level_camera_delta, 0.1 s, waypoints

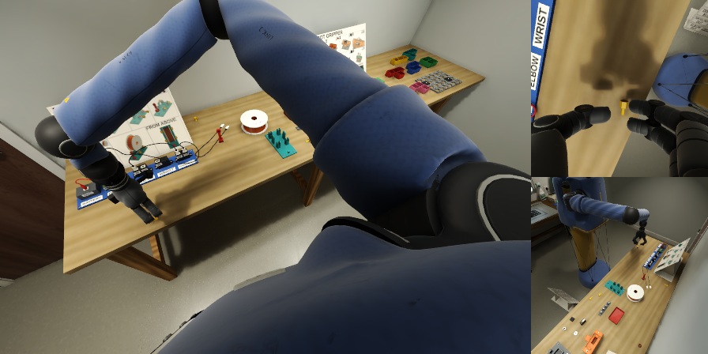R -414 648 313, -1 100 2, 72 2 -70, 24, tips 0 -24 158, 15 23 160, -15 23 160. Base. Camera 1560, 0 82 57, 100 0 0

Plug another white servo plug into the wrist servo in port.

R501506498498507499499i500500500m500500499 B500500501
